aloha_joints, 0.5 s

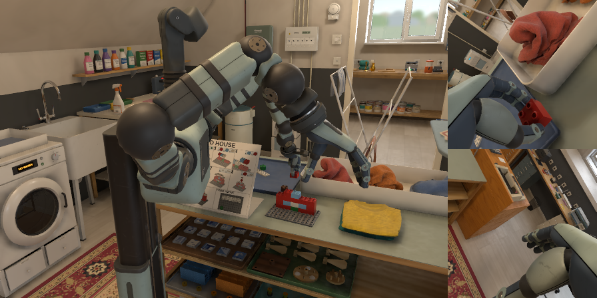R joints 170 59 50 103 84 -19 -53, 435 -356 441, 0 0 -100, 100 0 0, 81, tips 13 -10 103, 18 89 104, 3 90 105, -11 90 102. L joints 134 12 -15 117 25 9 48, 433 442 130, 0 0 -100, -37 -93 0, 26, tips 14 -19 104, 20 -58 105, 6 -58 105, -8 -36 47. Torso joints 795. Base. Camera 311 -975 701, -12 94 -31, 99 12 -2
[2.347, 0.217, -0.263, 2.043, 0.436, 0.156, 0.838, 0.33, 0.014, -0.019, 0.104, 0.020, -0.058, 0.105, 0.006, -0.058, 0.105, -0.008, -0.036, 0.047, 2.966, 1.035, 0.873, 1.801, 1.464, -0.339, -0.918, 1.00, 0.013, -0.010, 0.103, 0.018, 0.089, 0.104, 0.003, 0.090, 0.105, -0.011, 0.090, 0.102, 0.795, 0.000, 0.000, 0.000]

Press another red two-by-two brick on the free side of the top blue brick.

[2.297, 0.000, -0.025, 2.026, 0.564, 0.008, 1.109, 0.14, 0.015, -0.037, 0.099, 0.019, -0.048, 0.102, 0.005, -0.050, 0.102, -0.008, -0.035, 0.047, 2.967, 1.035, 0.873, 1.801, 1.464, -0.340, -0.917, 1.00, 0.013, -0.010, 0.103, 0.018, 0.089, 0.104, 0.003, 0.090, 0.105, -0.011, 0.090, 0.102, 0.795, 0.000, 0.000, 0.000]
